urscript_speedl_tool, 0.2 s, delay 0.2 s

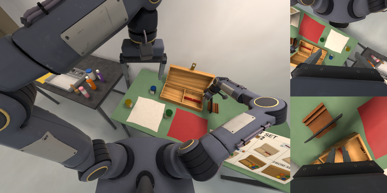R 512 706 454, 0 100 -1, -78 0 -63, 22. L -6 249 265, 0 100 0, -100 0 0, 110. Base. Head 0 55. Camera 789, 0 82 57, 100 0 0

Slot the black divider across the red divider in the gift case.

speedl(in_tool([0.059, -0.035, -0.002, 0.03, 0.01, 1.02]), a=5) # right
rq_move(205) # right
speedl(in_tool([0.000, 0.000, 0.000, 0.00, 0.00, 0.00]), a=5) # left
rq_move(0) # left
set_base([0.000, 0.000, 0.00])
set_head([0.00, 0.00])
